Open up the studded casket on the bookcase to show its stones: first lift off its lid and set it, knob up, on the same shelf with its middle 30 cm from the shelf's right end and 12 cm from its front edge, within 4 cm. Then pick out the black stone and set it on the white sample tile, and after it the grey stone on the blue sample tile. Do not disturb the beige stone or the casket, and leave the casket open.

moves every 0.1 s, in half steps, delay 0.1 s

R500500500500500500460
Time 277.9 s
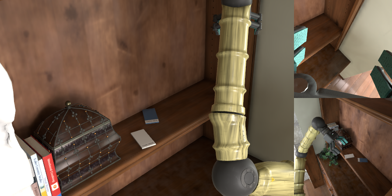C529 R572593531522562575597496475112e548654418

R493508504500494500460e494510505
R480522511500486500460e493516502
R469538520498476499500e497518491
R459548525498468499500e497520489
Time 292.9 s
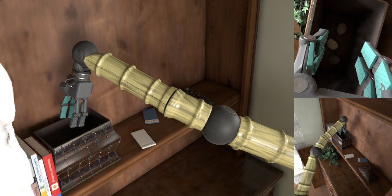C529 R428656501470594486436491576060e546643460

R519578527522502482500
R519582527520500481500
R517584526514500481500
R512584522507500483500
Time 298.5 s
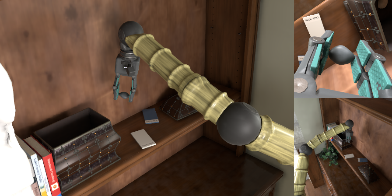C529 R473649530482598498402482506043e556628442

R540530520505466491500e527462508
R531544516505464491500e527464508
R526554512504464493500e529462509
R519564506504464493500e528464511
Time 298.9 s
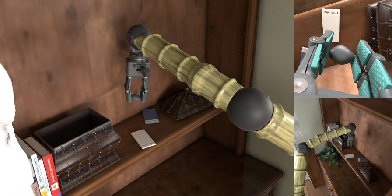C529 R482656535488599497403488479043e563619444

R514572502504464493500e526468516
R507578498504466493500e521478515
R503580497504468495500e522474523
R503578497504470495500e539456552
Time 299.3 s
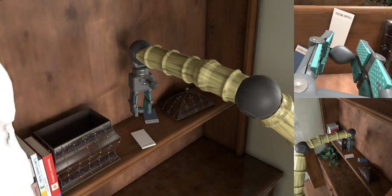C529 R485672536494600497411494454043e568612447

R505578497504472495500e549450573
R505570497503478497500e538464568
R501564496501484498500e520482550
R497554495500490500500e507494531
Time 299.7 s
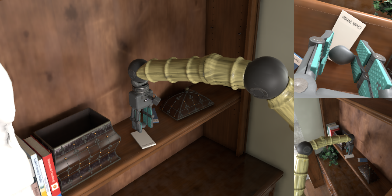C529 R486689536499600499423498437043e576604460

R497546495e500500519
R502532499e497502510
R504522501500500500500e496504505
R502512501e499504504
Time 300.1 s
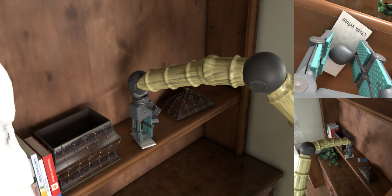C529 R485699535499600499426498433043e576604465

Re499502502
hold
hold
R501500498500500500514
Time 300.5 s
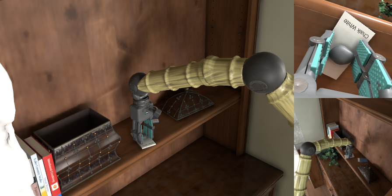C529 R486701535499600499426498433043e576604465

hold
hold
hold
R500498500
R500478500500502500500
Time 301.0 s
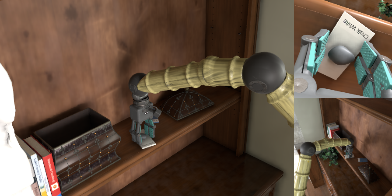C529 R486701535499600499426498433057e576604465

R498450499500504500500
R494424494496512501500
R488412490491522501500
R482416490487530502500
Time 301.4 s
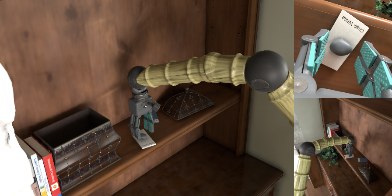C529 R485691535499600498423498437057e578603465

R478430491485534502500
R475438492485534502500
R478440491485534502500
R479438487485536502500
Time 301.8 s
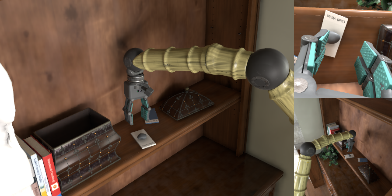C529 R480675533496599489410491457057e578602467

R479438487485536502500
R477440487485534502500
R474444488485534502500
R471448485485536502500
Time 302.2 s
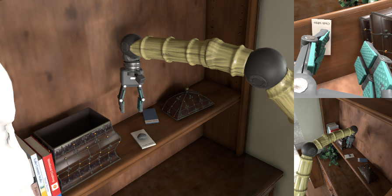C529 R476662531490597480402487483057e578603470

R466452481484536504500
R460456475484534504500
R457464470487534502500
R448472465487536502500
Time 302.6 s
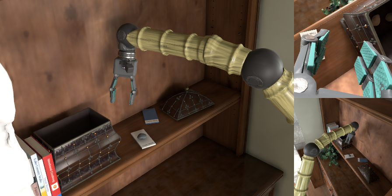C529 R468651527482595473402485511057e576605473

R441478459484536504500
R435484453484534504500
R428492449484534504500
R425496446486534504500
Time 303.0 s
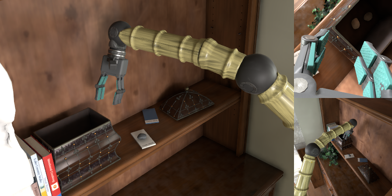C529 R456646519474591469408487538057e572609472

R423498445487536502500
R423498445484536504500
R422504447484534504500
R425524450487530502500
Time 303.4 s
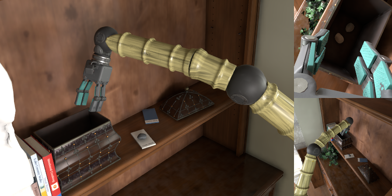C529 R439646507464588468422491562057e565616470

R428548455489524501500
R438574462493516502500
R452590473496506501500e474536490
R464594481498500499500e474538496
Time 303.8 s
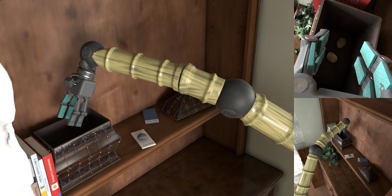C529 R424655498458585468434496575057e557626467

R469590486e471538498
R472584487501498498500
R474572488
R480558490
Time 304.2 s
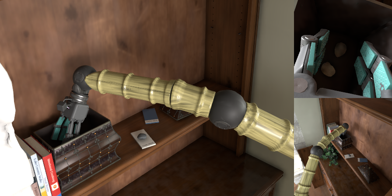C529 R417674494460585467434498575057e552634467

R486546492498500499500
R494526494
hold
hold
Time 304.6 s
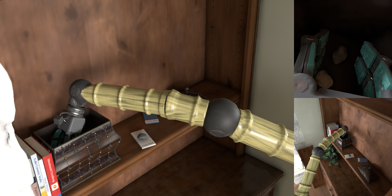C529 R414685492461585466434499575057e548640467

hold
hold
R495518496501500498494
R487536494
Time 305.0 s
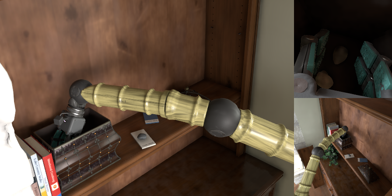C529 R414685492460585466434499575057e548640467

R485546493501498498500
R489540495
R495534496
R499524498
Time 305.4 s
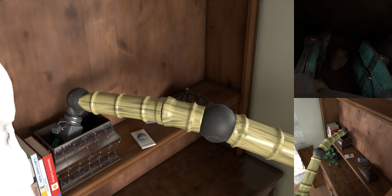C529 R411693491462586466433500574051e546646467

R501520498
R501516498
R501510498
hold
